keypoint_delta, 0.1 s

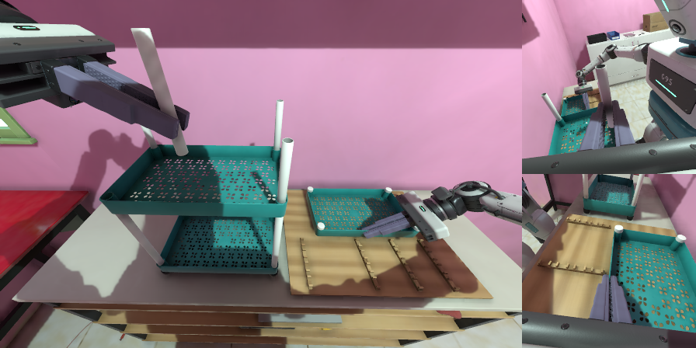R 331 484 301, -76 64 1, 1 0 100, 2. L -106 84 200, 89 42 -17, -19 0 -98, 13. Base. Head 0 40. Camera 518, 0 64 77, 100 0 0

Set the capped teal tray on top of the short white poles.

R500500500500500504500500495 L452516502501502511497502485 B500500500
